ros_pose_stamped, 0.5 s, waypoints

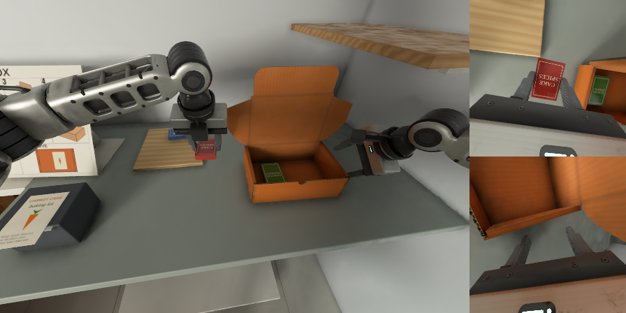R 535 -256 51, 51 28 -82, 81 16 56, 70. L 490 117 113, 31 4 -95, 12 -99 0, 50. Base. Head 6 40. Camera 125 8 390, 76 7 -64, 10 -100 0
right_pose: {position: {x: 0.5350, y: -0.2557, z: 0.0515}, orientation: {x: 0.585, y: 0.752, z: 0.277, w: 0.121}}
right_gripper: {position: 0.0702}
left_pose: {position: {x: 0.4898, y: 0.1169, z: 0.1127}, orientation: {x: -0.986, y: -0.060, z: -0.158, w: 0.009}}
left_gripper: {position: 0.0497}
base: {forward: 0.0000, left: 0.0000, turn_left: 0.000}
head: {pan: 0.098, tilt: 0.698}

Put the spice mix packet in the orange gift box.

right_pose: {position: {x: 0.5349, y: -0.2558, z: 0.0517}, orientation: {x: 0.585, y: 0.752, z: 0.277, w: 0.121}}
left_pose: {position: {x: 0.4971, y: -0.0796, z: 0.1120}, orientation: {x: -0.983, y: -0.093, z: -0.156, w: 0.015}}
left_gripper: {position: 0.0401}
